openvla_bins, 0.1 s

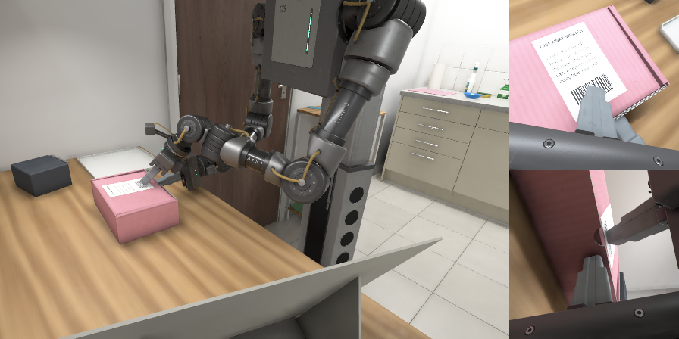R -278 39 892, -78 36 -51, -8 -87 -49, 0. L -301 28 841, -72 64 29, 3 -39 92, 0. Base. Camera 468, 6 -92 -40

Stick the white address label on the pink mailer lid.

129 115 140 131 130 124 93 133 116 117 129 122 126 93 128 128 128
